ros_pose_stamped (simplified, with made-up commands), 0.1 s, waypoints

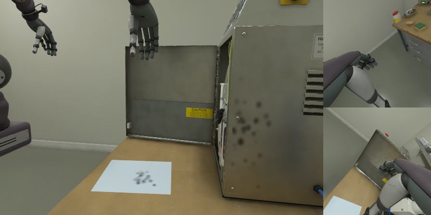R 194 -597 346, 0 0 -100, 100 0 0, 114, tips 15 -24 137, 21 109 141, 4 109 141, -13 110 136, -28 111 118. L 483 -80 369, 0 0 -100, -100 0 0, 114, tips 15 24 137, 21 -109 141, 4 -109 141, -13 -110 136, -28 -111 118. Camera -512 -779 309, 97 15 -17, 16 -99 2
right_pose: {position: {x: 0.1939, y: -0.5971, z: 0.3460}, orientation: {x: -0.707, y: -0.707, z: 0.000, w: 0.000}}
right_gripper: {position: 0.1142}
right_thumb: {thumb_x: 0.0151, thumb_y: -0.0244, thumb_z: 0.1374}
right_index: {index_x: 0.0211, index_y: 0.1092, index_z: 0.1406}
right_middle: {middle_x: 0.0039, middle_y: 0.1095, middle_z: 0.1405}
right_ring: {ring_x: -0.0126, ring_y: 0.1100, ring_z: 0.1359}
right_little: {little_x: -0.0281, little_y: 0.1111, little_z: 0.1182}
left_pose: {position: {x: 0.4825, y: -0.0797, z: 0.3694}, orientation: {x: -0.707, y: 0.707, z: 0.000, w: 0.001}}
left_gripper: {position: 0.1142}
left_thumb: {thumb_x: 0.0150, thumb_y: 0.0244, thumb_z: 0.1374}
left_index: {index_x: 0.0211, index_y: -0.1092, index_z: 0.1406}
left_middle: {middle_x: 0.0040, middle_y: -0.1093, middle_z: 0.1405}
left_ring: {ring_x: -0.0126, ring_y: -0.1100, ring_z: 0.1359}
left_little: {little_x: -0.0281, little_y: -0.1111, little_z: 0.1181}

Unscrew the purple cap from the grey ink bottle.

right_middle: {middle_x: 0.0039, middle_y: 0.0965, middle_z: 0.1396}
right_ring: {ring_x: -0.0126, ring_y: 0.1040, ring_z: 0.1364}
right_little: {little_x: -0.0281, little_y: 0.1096, little_z: 0.1191}
left_pose: {position: {x: 0.4826, y: -0.0796, z: 0.3693}, orientation: {x: -0.707, y: 0.707, z: 0.000, w: 0.001}}
